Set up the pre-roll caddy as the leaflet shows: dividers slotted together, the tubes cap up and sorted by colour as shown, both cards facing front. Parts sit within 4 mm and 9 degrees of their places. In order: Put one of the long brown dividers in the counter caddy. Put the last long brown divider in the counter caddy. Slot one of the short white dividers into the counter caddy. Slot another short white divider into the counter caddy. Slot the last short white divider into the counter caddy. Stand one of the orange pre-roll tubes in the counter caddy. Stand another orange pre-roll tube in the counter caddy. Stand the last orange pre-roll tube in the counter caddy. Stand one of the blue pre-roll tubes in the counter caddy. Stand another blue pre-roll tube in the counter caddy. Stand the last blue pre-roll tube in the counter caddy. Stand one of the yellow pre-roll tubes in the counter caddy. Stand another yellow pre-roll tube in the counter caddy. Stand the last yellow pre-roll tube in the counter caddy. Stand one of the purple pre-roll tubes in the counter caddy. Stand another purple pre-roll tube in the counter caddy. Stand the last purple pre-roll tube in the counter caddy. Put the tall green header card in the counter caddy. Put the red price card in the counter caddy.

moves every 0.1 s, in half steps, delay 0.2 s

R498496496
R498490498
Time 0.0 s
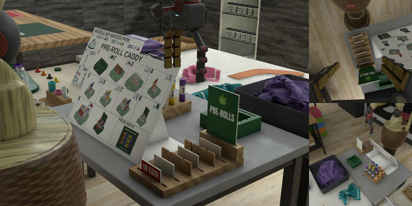C520 R522579512500600500458500591132e453442471

R500482498
R500474498
R498472496
R498480496
hold
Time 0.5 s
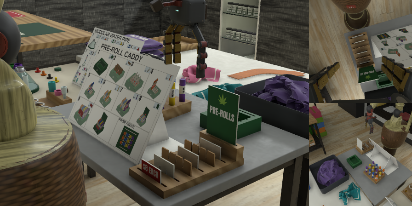C520 R522576513500600500458500591132e452442470

hold
hold
hold
R498496496
R496494494
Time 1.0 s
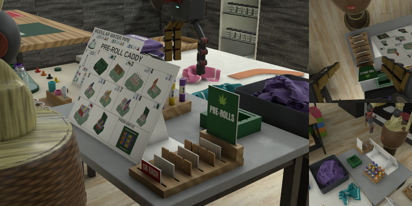C520 R522574513500600500458500591132e451441469

R496494494
hold
hold
hold
B501503500
B504513500
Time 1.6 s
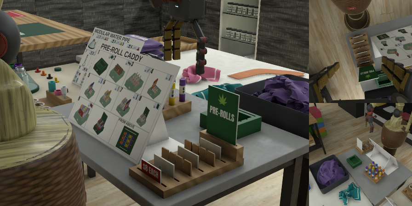C520 R522574512500600500458500591132e450441469

B508528500
B512541500
R496498512 B515550500
B516553501
B514550501
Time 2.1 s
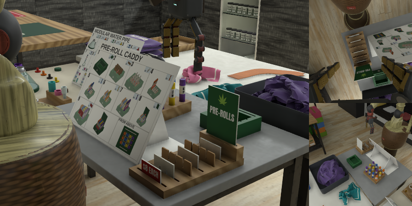C520 R520574522500600500458500591132e449441480

B512542500
B508529500
hold
hold
hold
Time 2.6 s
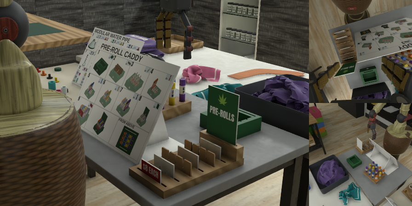C520 R516574547500600499458501591132e445441503

hold
hold
R498502492500494500460
R499504470500486500460
R497508446500476500460
